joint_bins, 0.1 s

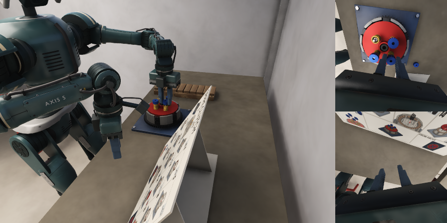R joints 83 55 -80 106 88 -96 21, 448 -257 137, -1 0 -100, 49 -87 0, 35. L joints 80 24 -79 89 81 -97 146, 487 78 117, 0 0 -100, 99 -14 0, 23. Torso joints 421. Base. Camera 723 -650 531, -26 81 -52, 96 28 -3

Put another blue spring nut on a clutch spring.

128 128 128 128 128 128 128 81 128 128 127 128 128 129 92 0 128 128 128 128
